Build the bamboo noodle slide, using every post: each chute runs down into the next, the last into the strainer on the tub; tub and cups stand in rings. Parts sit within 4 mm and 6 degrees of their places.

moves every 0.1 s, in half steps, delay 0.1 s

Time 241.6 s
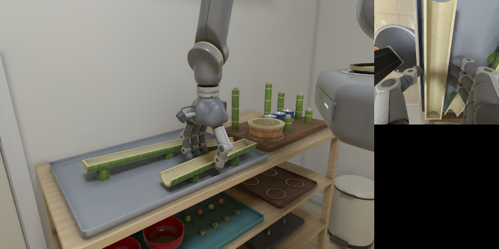C517 R516577410498600503440496580069t500452676i530545678m500545678r470544678e541414389

Rt500504500i500496500m500496500r500496500
Rt500512500i500488500m500488500r500488500
Rt500512500i500488500m500488500r500488500
Rt500512500i500488500m500488500r500489500
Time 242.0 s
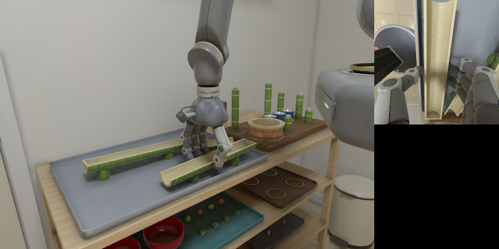C517 R516577410498600503440496580052t500460676i530536679m500536678r470535678e541414389

Rt500502499i500499499m500500499r500500499
Rt500507498i500498499m500499499r500499499
Rt500512496i500495498m500496498r500496498
Rt500513497i500493499m500494499r500494499
Rt500514497i500491498m500492499r500492499
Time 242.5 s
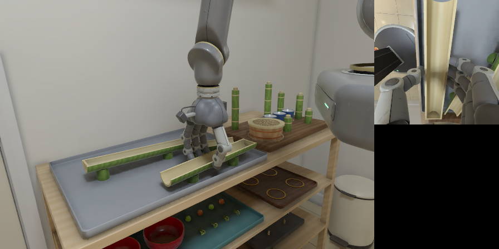C517 R516577410498600503440496580049t500462675i530535678m500535678r470535678e541414389

hold
hold
R500470500
R503438500
R508414503
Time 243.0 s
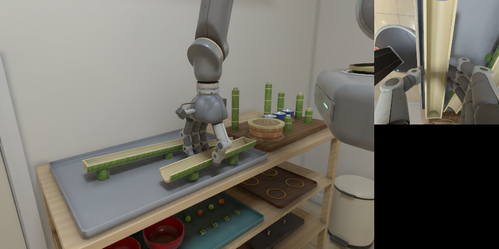C517 R516571410498600503440496580049t500462676i530535678m500535678r470534678e546409386

R516404513e586448462
R531410529e589456468
R551424546e577466473
R567448556
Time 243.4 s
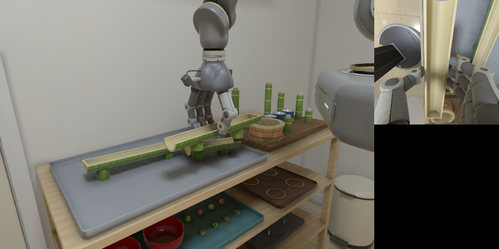C517 R523551416497600504440495580049t500462676i530535678m500535678r470534678e565399378

R573472563
R577490568
R580496571
R581498570
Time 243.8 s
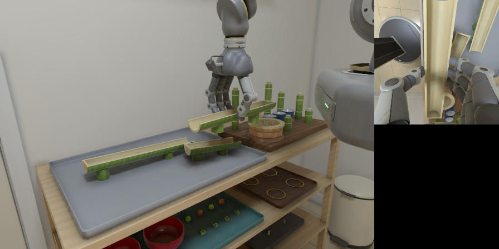C517 R540548431497600503440496580049t500462676i530535678m500535678r470534678e573398380

R580498568
R580500568
R580500571
R580500568
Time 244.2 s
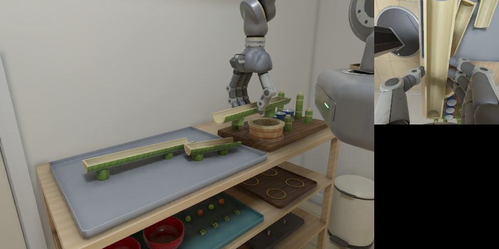C517 R558548446497600503440496580049t500462676i530535678m500535678r470534678e578400387

R579498567
R580498568
R580500568502500499500
R579500569
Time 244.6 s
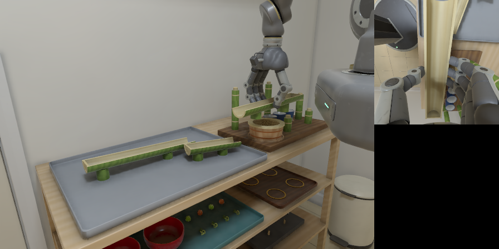C517 R575548461497600503440496580049t500462676i530535678m500535678r470534678e584403396

R579498569
R580498568
R581500570
R580502568
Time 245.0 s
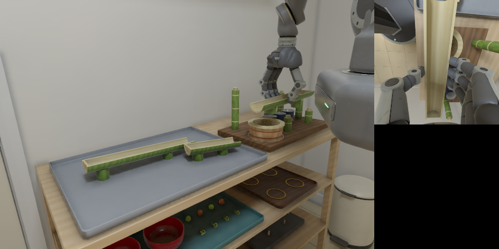C517 R593548477498600503440496580049t500462676i530535678m500535678r470534678e590408405

R577502568502498499500
R571506560
R561512553
R544522539
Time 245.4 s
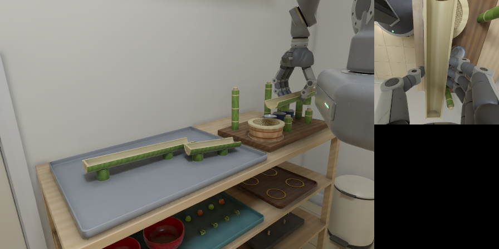C517 R608549489498600503439496579049t500462676i530535678m500535678r470534678e596414412

R528528523
R512518511
hold
hold
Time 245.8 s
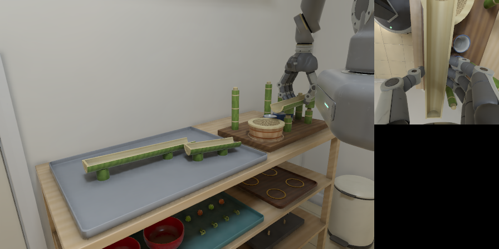C517 R613554494498600503439496579049t500462676i530535678m500535678r470534678e599420418

R499498498503500500500
hold
hold
hold
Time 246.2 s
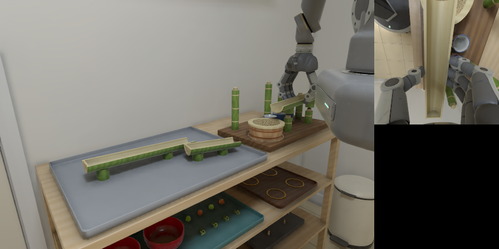C517 R613553494498600504439495579049t500462676i530535678m500535678r470534678e599419418

hold
R500502500
R499506498500500497500
R497508500502500496500
R497508500
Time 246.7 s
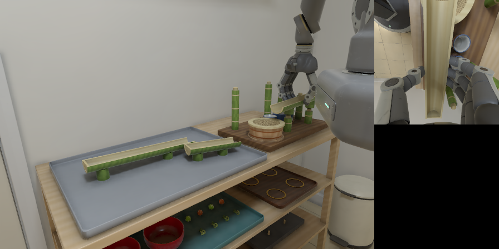C517 R613555494499600505439496579049t500462676i530535678m500535678r470534678e598419418

R500508500
R502510499
R500510500
R499508498
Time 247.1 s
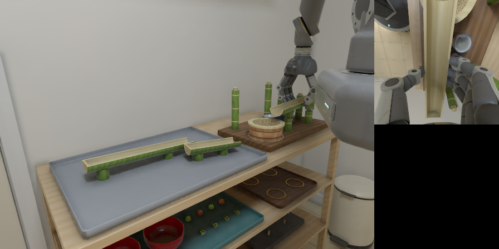C517 R613557494499600505439496579049t500462676i530535678m500535678r470534678e599420419

R500508500
R500508500
R500506500
hold
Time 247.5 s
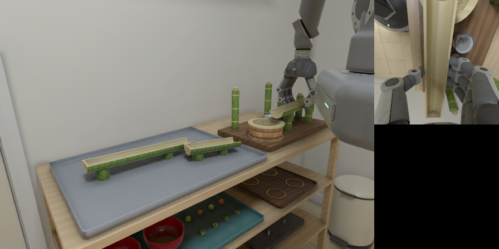C517 R613559494499600505439496579048t500462676i530535678m500534678r470534678e599421420

hold
Rt500507499i500496500m500496499r500496499
Rt500499500i500500501m500500501r500500501
Rt500498500i500502500m500502500r500502500
R500502500t500497500i500503500m500503500r500503500
Rt500497500i500504500m500504500r500504500
Rt500493500i500508500m500509500r500509500
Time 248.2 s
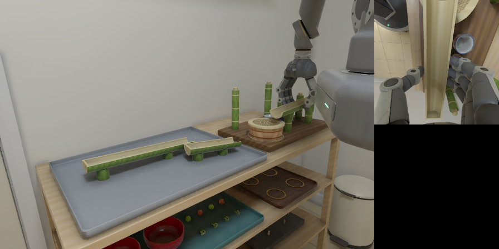C517 R613559494499600505439496579054t500459676i530538678m500537678r470537678e599421420

Rt500494500m500507500
hold
hold
hold
hold
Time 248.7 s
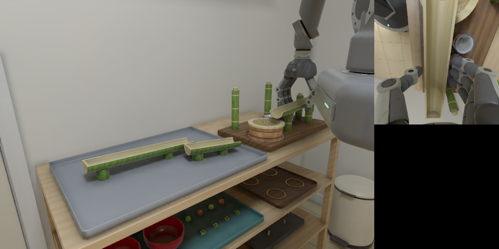C517 R613559494499600505439496579067t500454676i530544678m500544678r470544678e599421420

hold
R499470498
R495442497i500501500m500501500e499470469
R469434482500502500500
R444446466498506501500
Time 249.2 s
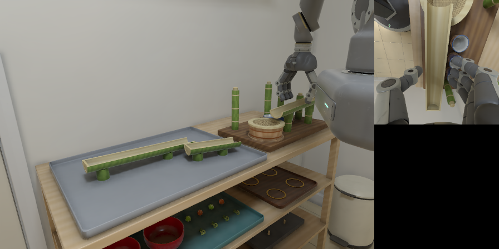C517 R611551493499600505439495579067t500454676i530544678m500544678r470545678e599418417

R422470456498506501500
R410490448498506501500t500499500
R408500445497508500500
R408500445497508500500
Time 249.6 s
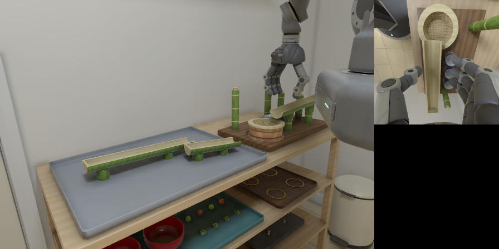C517 R591545481499600505444496583068t500453676i530545678m500545678r470545678e588409406

R406500446498506501500
R409500447498506501500
R408500445498508501500
R406500446498508501500
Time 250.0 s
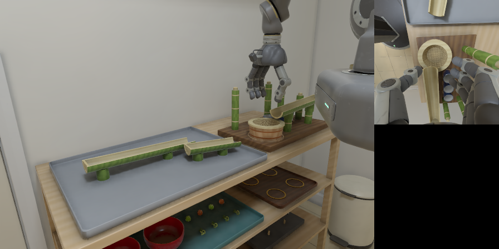C517 R573545471499600504448496585068t500453676i530545678m500545678r470545678e582405400

R408500445498506501500
R409500447498506501500
R409500447498506501500
R406500446498508501500
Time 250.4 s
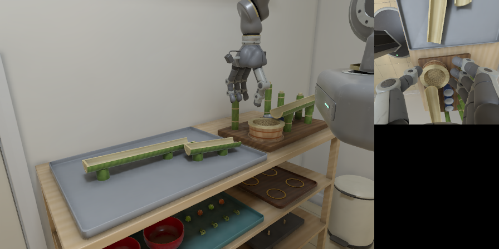C517 R550545457499600504454496588068t500453676i530545678m500545678r470545678e572402392

R406500446498508501500
R410504448498506501500
R428528457498504501500
R447554469498504501500
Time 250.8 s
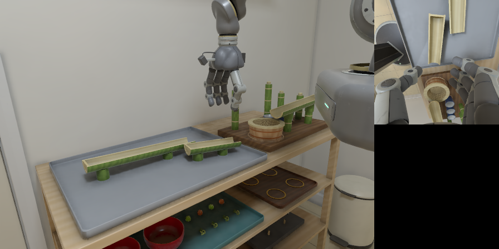C517 R531548446499600503458497591068t500453676i530545678m500545678r470545678e564403389

R473574487
R492580497
R502572499
R503556500
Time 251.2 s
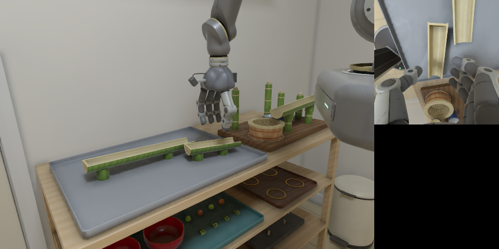C517 R527564444499600502459497591068t500453676i530545678m500545678r470545678e556411398

R501532502
hold
hold
hold
